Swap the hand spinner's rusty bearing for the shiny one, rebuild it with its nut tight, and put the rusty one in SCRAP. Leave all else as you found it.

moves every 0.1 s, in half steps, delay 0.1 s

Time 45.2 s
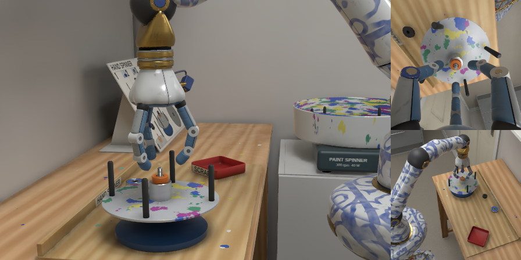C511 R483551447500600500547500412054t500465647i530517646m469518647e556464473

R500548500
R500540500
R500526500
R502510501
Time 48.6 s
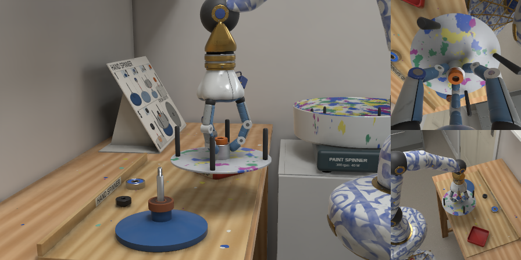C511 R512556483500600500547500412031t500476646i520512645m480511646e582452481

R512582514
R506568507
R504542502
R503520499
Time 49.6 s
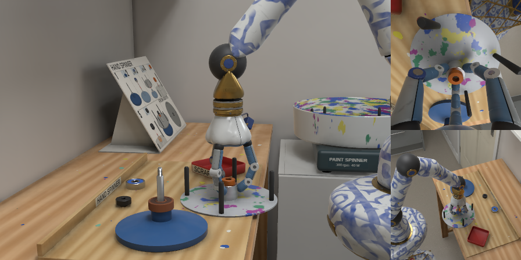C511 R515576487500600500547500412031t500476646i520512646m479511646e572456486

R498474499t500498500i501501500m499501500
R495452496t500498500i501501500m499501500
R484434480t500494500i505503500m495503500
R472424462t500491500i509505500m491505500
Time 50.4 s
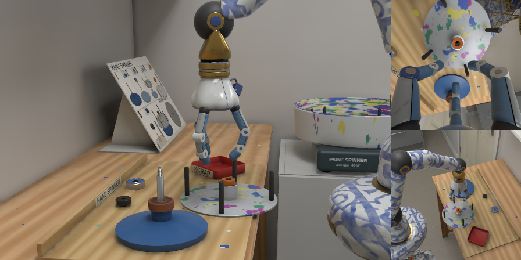C511 R507555476500600500547500412054t500464646i530518646m470517646e577453481

R443466424
R441472423t500499500
R439480423
R442488426
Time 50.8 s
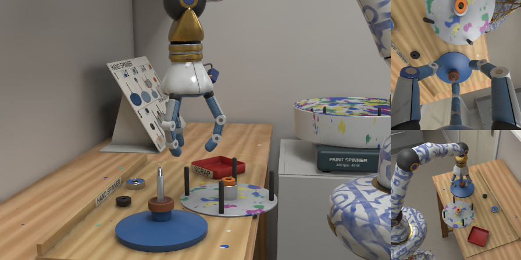C511 R494547460500600500547500412058t500463647i532519647m468518647e568457478

R457500443
R474512463
R488512482
R496506494
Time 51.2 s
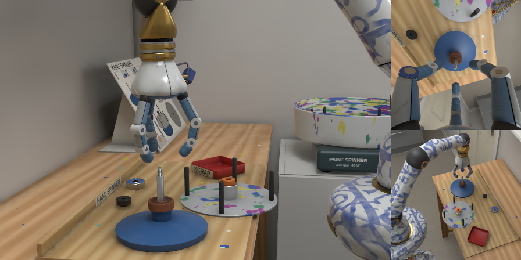C511 R484547447501600500547500411058t500463646i532519647m468518647e557464474

R500502500
R501502503
hold
R500500500
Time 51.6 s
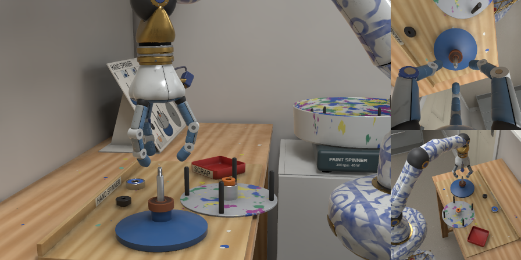C511 R483548447500600500547500412058t500463646i532519647m468518647e557464474

hold
hold
R502528501e495504491
R502558501
R500574500
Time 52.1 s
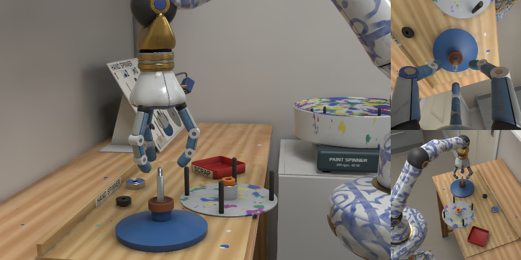C511 R483553447500600500547500412058t500463646i532519647m468518647e556464473

R499576502
R500562500
R500542500
R502520501
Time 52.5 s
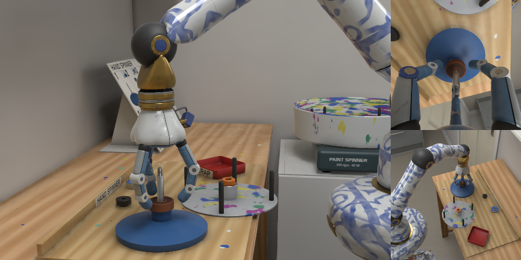C511 R483567447500600500547500412058t500463646i532519647m468518647e551468472

hold
R500500500
hold
Rt500502501i497498500m503498500
Rt500508501i495497500m505497500
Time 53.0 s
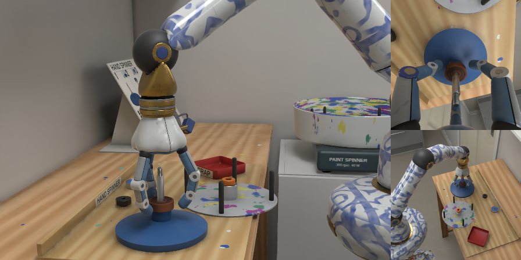C511 R483569447500600500547500412058t500463646i532519647m468518647e551469472

Rt500510500
Rt500506500i495497500m505497500
Ri498498500m502499500
Rt500508497i490494496m511494496
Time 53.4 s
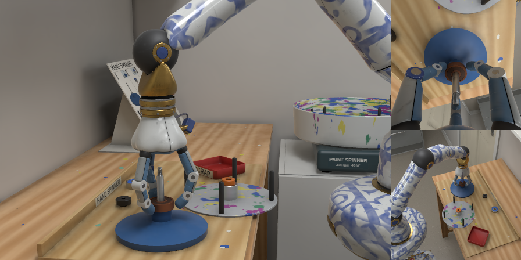C511 R483569447500600500547500412044t500471647i526516647m473515647e551469472

Rt500518493i480488490m521488490
R500498500t500519492i479488489m522488489
R500492500t500515494i483490492m517490492
R500476500500496500500t500514495i484490493
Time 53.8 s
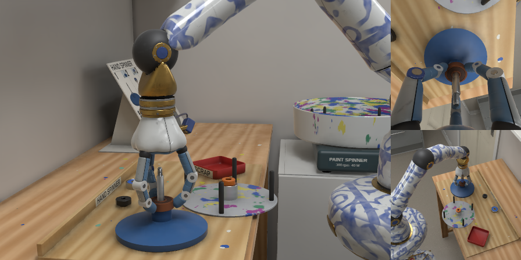C511 R483569447500600500547500412037t500474646i523514645m477514646e551469472

R500458500500492500500m516490493
R500444500500488500500
R500440500500484500500t500513495i485491494m516491493
R500440500500482500500i486492494m515492494
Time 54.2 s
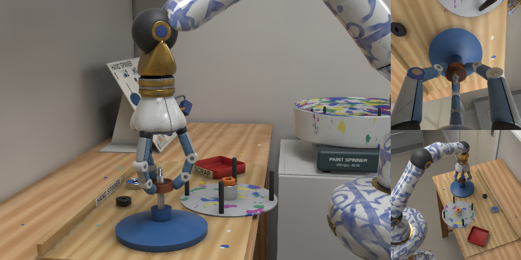C511 R483559447500600500553500415037t500474646i523513645m476513646e553466473

R500444504500482500500t500512496i487492495m514492495
R494460524500482500500t500511496i488492495m513492495
R490482550500480500500t500510496i488493495m512492495
R484502574500476500500t500509496i490493496m511493495
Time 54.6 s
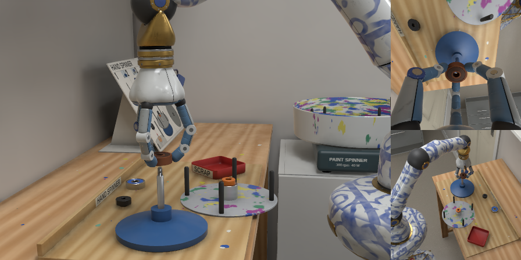C511 R483549450500600500564500424037t500474646i523514646m476514646e557464475

R481516592500470500500t500508497i491494497m510494496
R481528596500470500500m509495496
R482534594500470500500t500509497i490494496m511494496
R484542591500470500500
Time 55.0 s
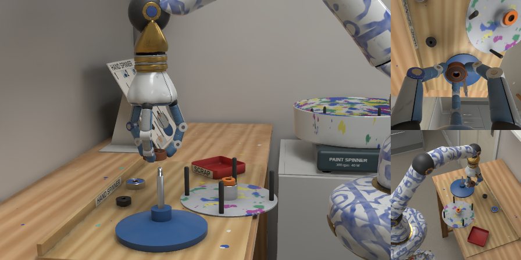C511 R479554470500600500580500439038t500474646i524514646m476514646e555465483

R485550589500470500500
R485558583502468501500
R485566572501470503500
R491572553499478502500
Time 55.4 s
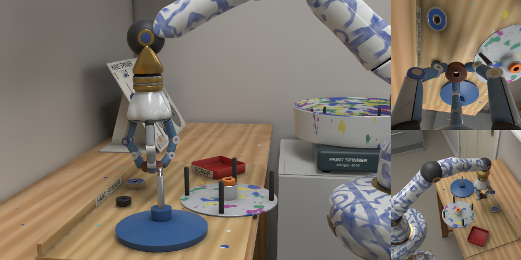C511 R476566489501600500592499460038t500474646i524514646m476514646e551471493

R495572533500486500500
R498556514
R501534503
R503514499
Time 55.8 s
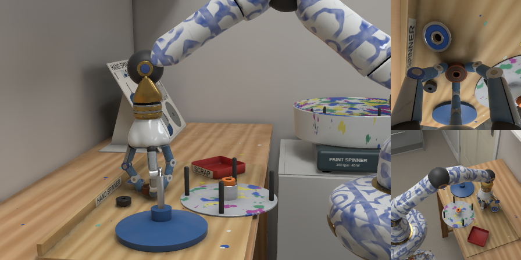C511 R475579496501600500595499469038t500474646i524514646m476514646e546478498

Rt500508497m510494496
hold
hold
R500500500500500500500t500504498i495497498m505497498
R500498500t500501500i500500501m501500500
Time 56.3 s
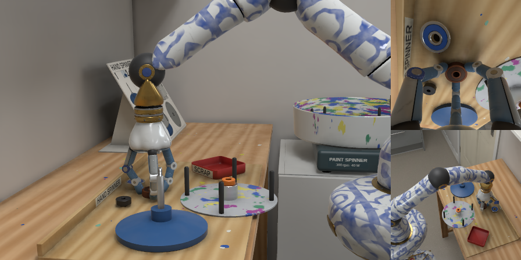C511 R475580495500600500595500468038t500474646i523514646m476514646e546478498

R500496500t500499500i501501500m499501500
R498494499t500498500i501501500m499501500
R497484503t500498500i502501500m498501500
R495472507500504500500t500497500i502501500m498501500
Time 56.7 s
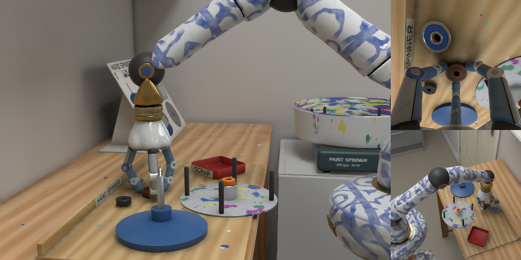C511 R475579495500600500595500469042t500472646i525515646m475515646e546478498

R494474510500518500500t500492500i506503500m493503500
R489482515500532500500m494503500
R487488516500536500500
R486490518500536500500
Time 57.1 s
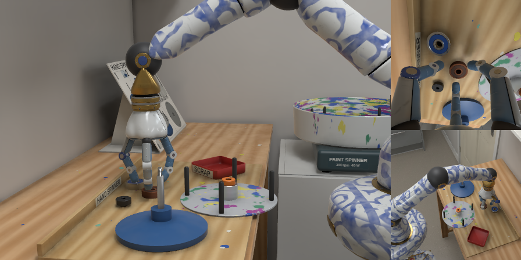C511 R473575498500600500588500453055t500465646i530518646m469518646e546477498

R488490519500538500500t500499500i501501500
R488492519500538500500
R487492516500536500500i501500500
R486492518500536500500
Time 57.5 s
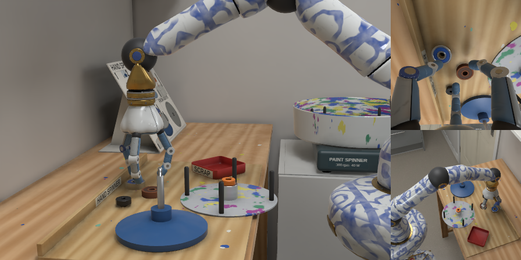C511 R470572502500600500572500430057t500463646i531519646m468519646e545478498

R486492518500538500500
R485494520501538498500
R486494518501536498500
R485496520500534500500
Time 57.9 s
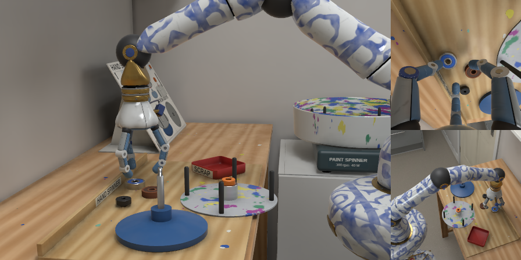C511 R467571506501600500549500413058t500463646i532518646m468519646e543481497

R486500518500526500500
R486506518502516501500
R491508511
R498504506
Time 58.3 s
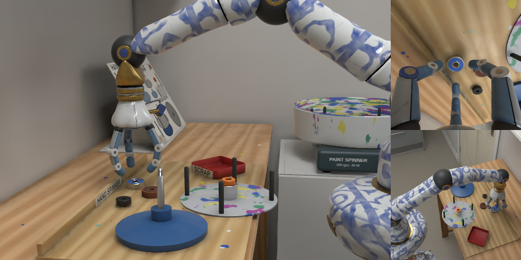C511 R464571510500600500533500406058t500463646i532518646m468519646e540484498

R501502503
R500502500
hold
hold
hold
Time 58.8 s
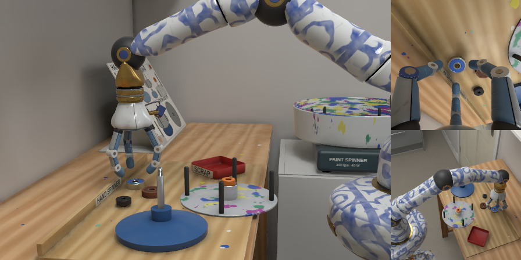C511 R464572510500600500533500406058t500463646i532518646m468519646e540485498

R503520499
R503538497500502500500
R503538497
R501528498
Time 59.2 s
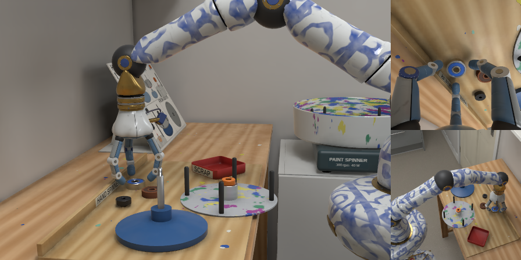C511 R464577510500600500532500405058t500463646i532518646m468519646e539486498

R500514500
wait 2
Rt500502500i498499500m502499500
Rt500508500i496498500m507496500
Rt500509500m508495500
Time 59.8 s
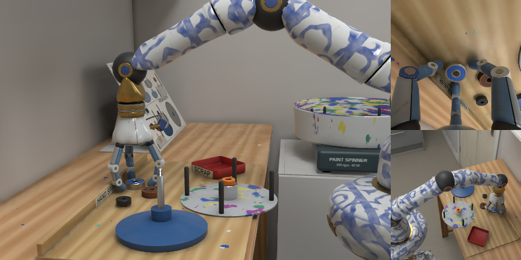C511 R464580510500600500532500405057t500463646i532518646m468519646e538487498

Rt500504500i496498500m504497500
Rt500503500i496498500m504498500
Ri496498500m502499500
Rt500500501i499500500m501500500
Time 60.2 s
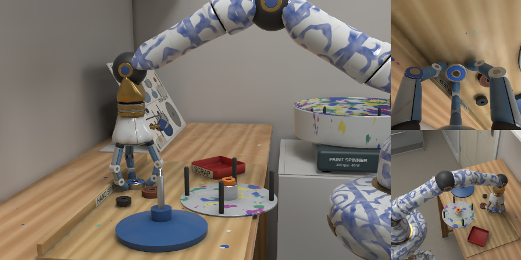C511 R464580510500600500532500405044t500471646i527516646m475515646e538487498

Rt500508497i490494496m511494496
Rt500519492i478487489m523487488
Rt500524488i471483483m529483482
Rt500521490i475485486m525485485
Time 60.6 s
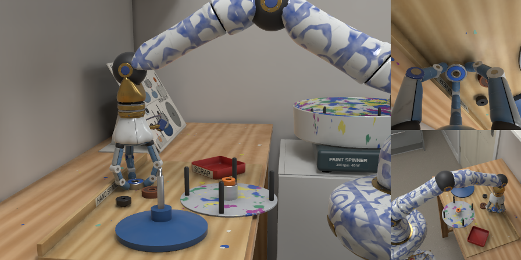C511 R464580510500600500532500405037t500474646i524514645m478513646e538487498

Rt500519492i477486488m523486487
R501494498t500518492i477487488m523486488
R503476493
R506456481
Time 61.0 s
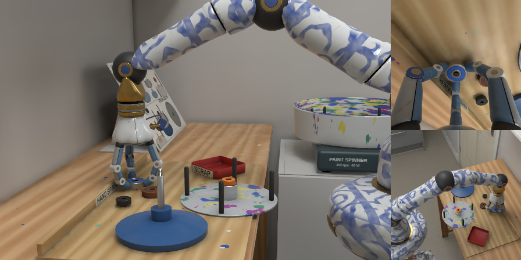C511 R464579510500600500532500405036t500474645i523514645m478513645e539487498

R514442456500496500500i478487489m523487488
R521438433498494499500t500517493
R526442422498494499500m522487488
R527446420500494500500
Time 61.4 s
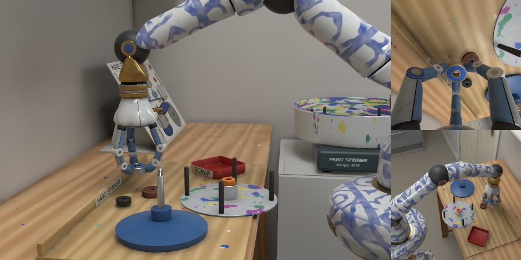C511 R467567498500600500535500406037t500474645i523514645m478513645e543479494

R527450416501492498500
R527454414499492497500
R527458414498494499500i480487490m522488489
R528460412500494500500
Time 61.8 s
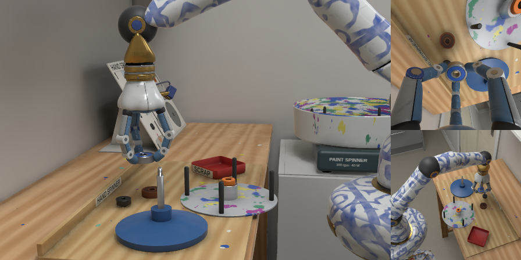C511 R473557480500600500540500408037t500474645i523514645m478513645e550470486

R529462410501492498500
R529464410499492497500
R529470410498494499500
R530480413500494500500
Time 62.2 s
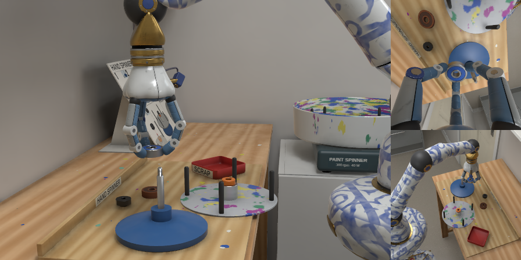C511 R479549460500600500545500411037t500474645i524514645m478513645e555465478

R521498433
R513512458
R506512481
R502504494498500499500
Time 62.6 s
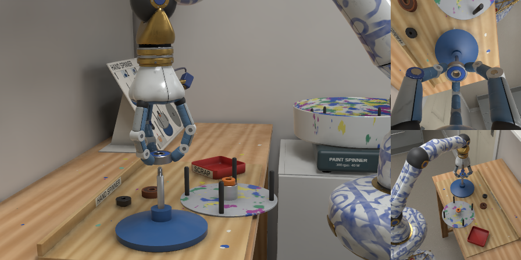C511 R483549447500600501547501412037t500474645i524514645m478513645e557464473

hold
hold
hold
R500512500
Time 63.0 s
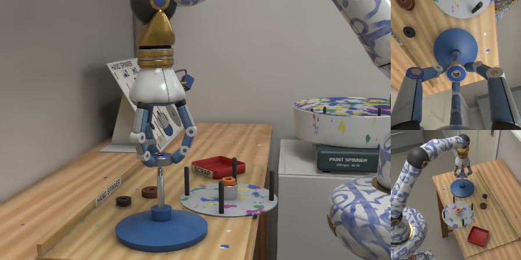C511 R483549447500600500547500411037t500474645i524514645m478513645e557464473

R498524499
R498528499
R500528500
R502534501
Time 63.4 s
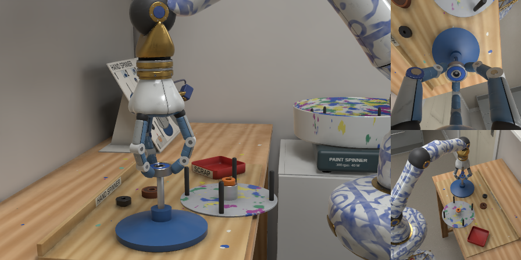C511 R483554447500600500547500412037t500474645i524514645m478513645e555465473

R502544501
R500548500e487512490
R500546500t500516493i480488490m520488489
R501538498
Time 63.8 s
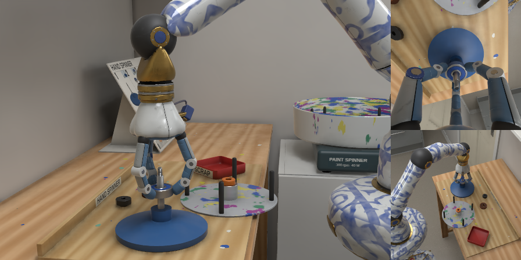C511 R483564447500600500547500412037t500474645i524514645m478513645e553467472

R502528501
R502514501
R500502500t500517493i479487490m521487489
hold
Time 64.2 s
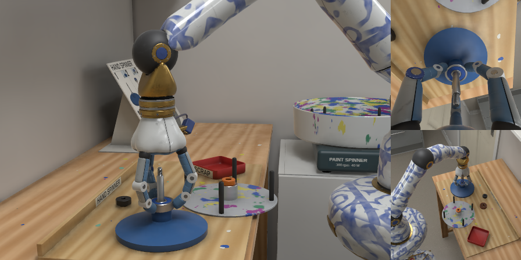C511 R483569447500600500547500412037t500473646i524514646m477513646e551469471

hold
R500500500t500509497i489493496m511493496
R500498500t500500499i499500500m501500500
Rt500499500i501500500m499500500
R500494500t500499500i501501500m499501500
R499470502t500499500i501501500m499501500
R501442503t500498500i502501500m498501500
R508418508t500495500i504502500m495503500
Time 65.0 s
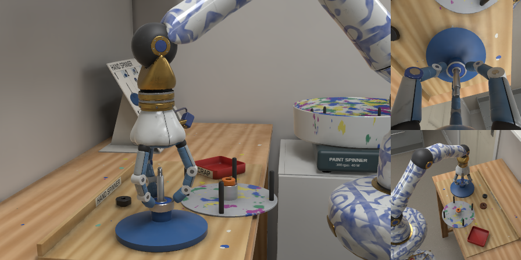C511 R483565447500600500547500412041t500471646i526515646m476514646e552468472

R513404516t500494500i504502500m494503500
R524404532t500495500
R536418548t500497501
R548446566i501501501
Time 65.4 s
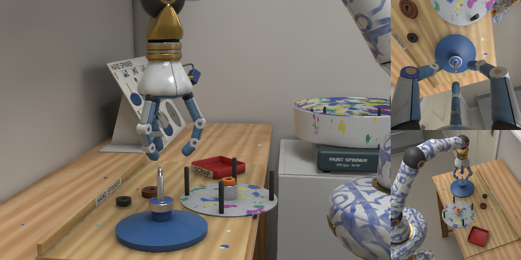C511 R487545452499600500547500411053t500465646i529517646m470517646e561461474

R558476579
R563504583
R562528580
R559546577
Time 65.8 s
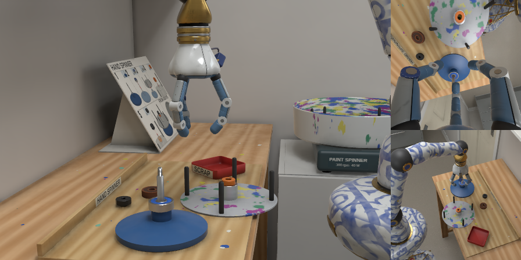C511 R500542468499600500547500412054t500464647i530518647m470517646e576454478

R554558573
R549568564
R542576555
R530568536
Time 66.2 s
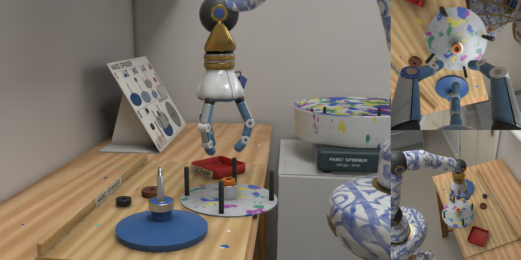C511 R512555483500600499547499412054t500464647i530518647m470517646e582452480

R518554520
R508532508
R501512503
hold
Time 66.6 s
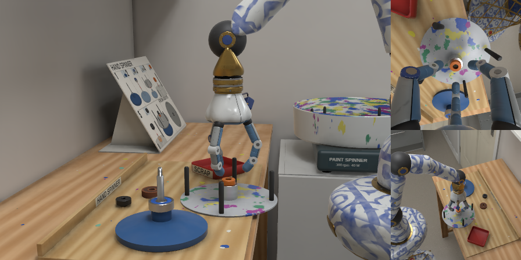C511 R515566487500600500547499412054t500464647i530518647m470517646e579453482

R498502499
hold
hold
hold
R500524500
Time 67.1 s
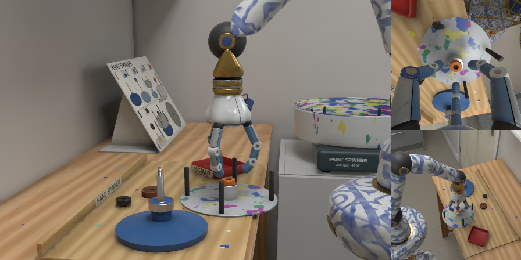C511 R515566487500600500547500412054t500464647i530518647m470517646e579453483

R500548500
R500548500
R502534501
R502518501
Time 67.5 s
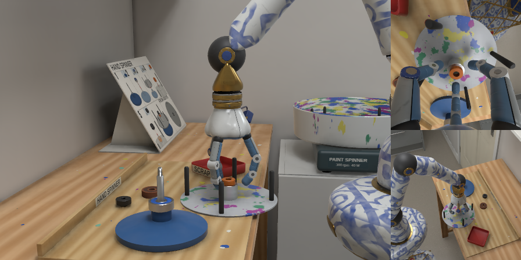C511 R515574487501600500547499412054t500464647i530518647m470517646e574455484

hold
hold
hold
Rt500506500i494497500m504498501
Rt500511500i490494500m509495501
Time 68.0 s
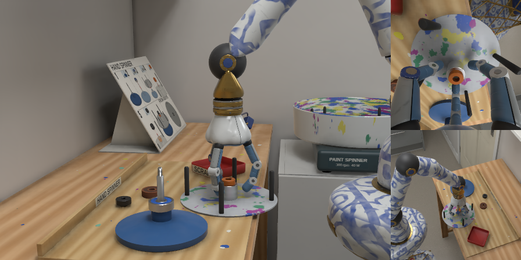C511 R515576487500600500547500412054t500464647i530518647m470517646e572456485

Rt500506500i496497499m504498500
Rt500512496i485491494m515492494
Rt500502500i497498500m503499500
Rt500507498i492495497m509495497
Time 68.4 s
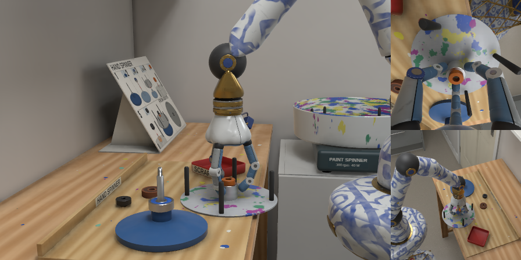C511 R515576487500600500547500412036t500474646i522513646m477513646e572456484

Rt500520491i475486485m525485486
Rt500533480i461478468m539477468
Rt500530482i463479471m537479471
R500496500t500527485i466481476m533480476
R498480499t500525487i468482478m531481478
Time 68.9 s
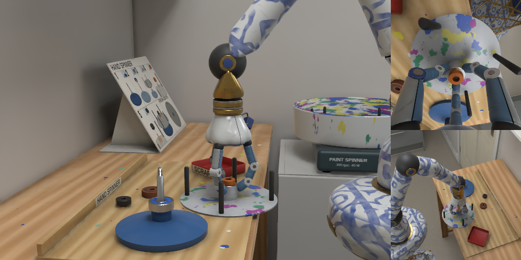C511 R515576487500600500547500412030t500478645i520511645m480512645e572456485

R498452499t500524487i469483479m530482479
R495426491t500523488i470483480m530483480
R488404482i471483480
R476400470m529483481
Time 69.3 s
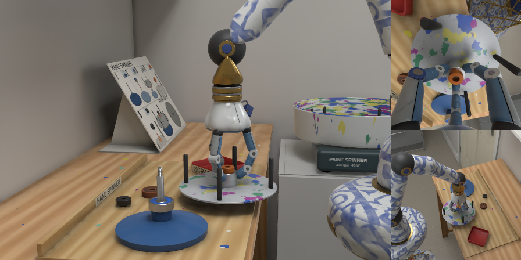C511 R515567487500600500547500412030t500477645i520511645m479512645e578454483

R465406455t500522489i471484481
R455422442
R447438430
R441454423
